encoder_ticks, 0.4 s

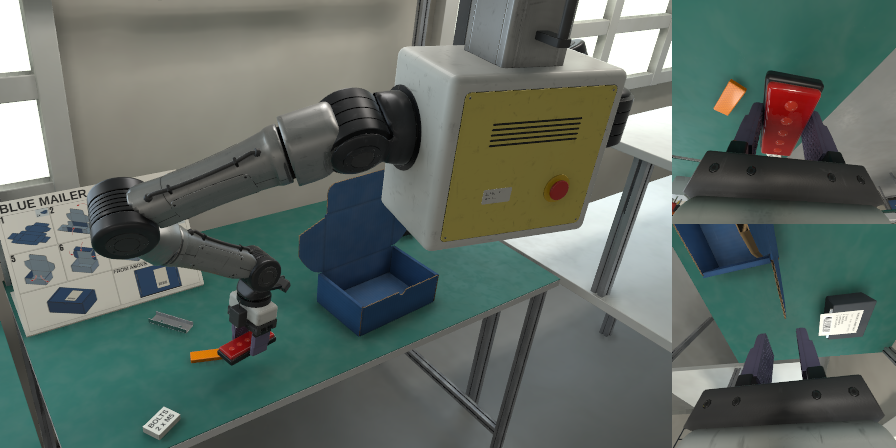R joints 91 36 -118 102 85 -63 -40, 500 -177 1069, 0 0 -100, 95 30 0, 31. L joints 27 69 -90 121 34 -63 5, 211 351 882, -4 10 -99, -91 -42 0, 49. Torso joints 543. Base. Camera -767 589 1733, 80 -34 -49, -35 -93 7
3083,2457,707,3211,3012,1330,1591,31,2359,2830,1024,3424,2430,1331,2107,49,543,0,0,2048

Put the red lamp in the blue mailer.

3085,2457,708,3212,3014,1329,1591,31,2438,2728,1039,3491,2483,1162,2141,43,541,0,0,2048
